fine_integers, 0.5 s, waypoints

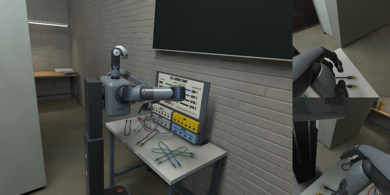R 299 -31 278, -26 -19 -95, -50 86 -3, 71, tips 17 -13 122, 29 105 123, 6 44 75, -13 40 66. L 371 415 224, 23 44 -87, 97 -4 24, 8, tips 17 -29 107, 25 -63 108, 6 -44 75, -13 -41 67. Base. Camera -328 -1258 807, 43 86 -27, 90 -44 6
29904,-3121,27814,7340,-27377,1675,7080,1685,-1294,12185,2896,10498,12350,560,4374,7537,-1308,3993,6647,37093,41498,22419,-20278,-20680,-7393,773,1732,-2928,10733,2545,-6326,10850,560,-4378,7472,-1315,-4069,6664,0,0,0

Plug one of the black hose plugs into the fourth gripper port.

29869,-3115,25467,7372,-27388,1668,5279,1684,-88,12383,2786,8800,12276,560,4372,7526,-1302,3993,6637,37093,41480,22445,-20276,-20681,-7398,797,1799,-2848,10779,2537,-6361,10821,560,-4346,7445,-1310,-4068,6709,2,0,-3
